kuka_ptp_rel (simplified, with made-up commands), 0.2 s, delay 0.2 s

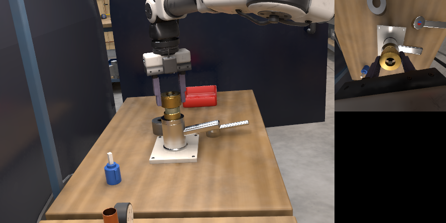R joints -40 111 96 97 -111 -82 -164, 757 -83 144, 0 0 -100, -94 -33 0, 51. Torso joints 656. Base. Camera 598 829 431, 17 -93 -33, -98 -15 -10

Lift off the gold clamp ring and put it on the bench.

PTP_REL {A1 1.07, A2 -1.29, A3 -3.59, A4 -1.43, A5 0.58, A6 -4.10, A7 15.91}
GRIP(35.9)
